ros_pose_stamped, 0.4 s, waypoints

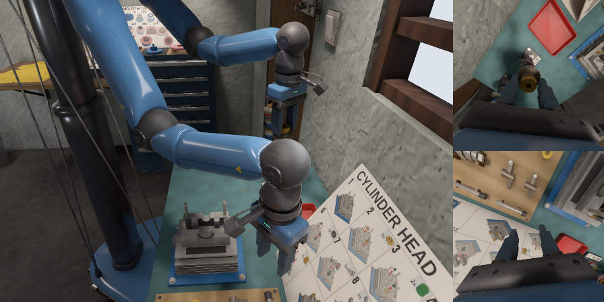R 460 -539 121, 0 0 -100, -61 80 0, 43. L 528 -212 232, 0 0 -100, -83 -56 0, 41. Base. Camera 376 -882 589, 0 84 -54, 100 -1 -2
right_pose: {position: {x: 0.4602, y: -0.5395, z: 0.1214}, orientation: {x: -0.319, y: 0.948, z: 0.000, w: 0.000}}
right_gripper: {position: 0.0433}
left_pose: {position: {x: 0.5277, y: -0.2121, z: 0.2319}, orientation: {x: -0.884, y: 0.467, z: -0.001, w: 0.001}}
left_gripper: {position: 0.0407}
base: {forward: 0.0000, left: 0.0000, turn_left: 0.000}

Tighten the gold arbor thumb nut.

left_pose: {position: {x: 0.5272, y: -0.2117, z: 0.2323}, orientation: {x: -0.884, y: 0.468, z: -0.001, w: 0.001}}
left_gripper: {position: 0.0277}
